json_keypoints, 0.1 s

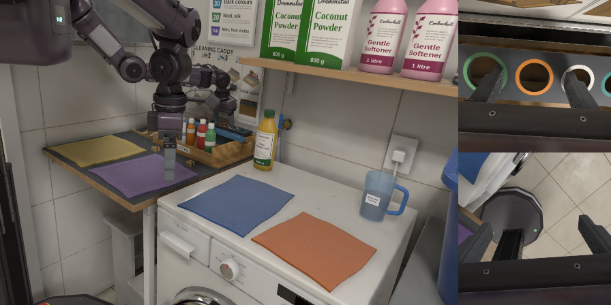R 384 -222 1044, 0 0 -100, 0 -100 0, 110. L 638 460 942, 18 14 -97, 63 -77 0, 73. Base. Camera 367 -879 1321, 21 91 -35, 98 -19 8
{"right": {"points": [384.8, -222.2, 1164.3, 384.5, -157.0, 1044.4, 384.4, -287.0, 1044.2]}, "left": {"points": [616.3, 442.1, 1058.9, 667.0, 423.6, 942.2, 608.2, 495.4, 942.1]}, "base": [0.0, 0.0, 0.000]}

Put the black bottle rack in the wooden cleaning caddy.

{"right": {"points": [384.6, -222.2, 1164.3, 384.4, -157.0, 1044.4, 384.3, -287.0, 1044.2]}, "left": {"points": [615.8, 442.7, 1055.1, 664.7, 426.4, 938.3, 609.4, 493.9, 938.3]}}
